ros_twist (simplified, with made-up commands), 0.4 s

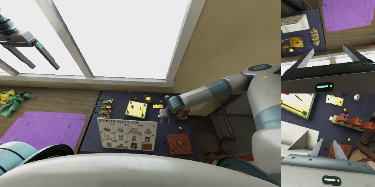R 377 -160 953, 0 0 -100, 13 -99 0, 45. L 510 554 1307, 0 0 -100, 0 100 0, 128. Base. Camera 128 7 1636, 58 4 -81, 7 -100 0

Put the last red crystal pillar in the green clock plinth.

right_twist: {linear: {x: -0.172, y: -0.025, z: -0.099}, angular: {x: 0.00, y: 0.00, z: 0.30}}
right_gripper: {position: 0.045}
left_twist: {linear: {x: 0.001, y: 0.001, z: -0.001}, angular: {x: 0.00, y: 0.00, z: 0.00}}
left_gripper: {position: 0.128}
cmd_vel: {linear: {x: 0.000, y: 0.000}, angular: {z: 0.000}}
